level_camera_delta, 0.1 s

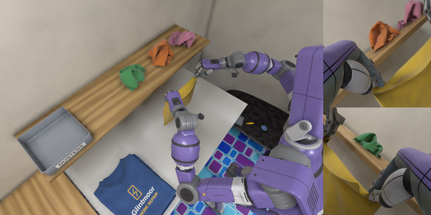R 200 704 688, -54 84 2, -84 -54 4, 0, tips 16 41 124, 21 50 126, 3 47 126, -13 47 122. L 55 704 515, -16 85 51, 25 53 -81, 0, tips 12 -58 119, 20 -49 122, 2 -61 125, -13 -53 121. Base. Camera 1826, 0 83 56, 100 0 0

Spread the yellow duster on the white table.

R500500500t506542474i497473485m503487492r500500500 L500500500500500500501t508474482i499516491m502513494r500500500 B500500500
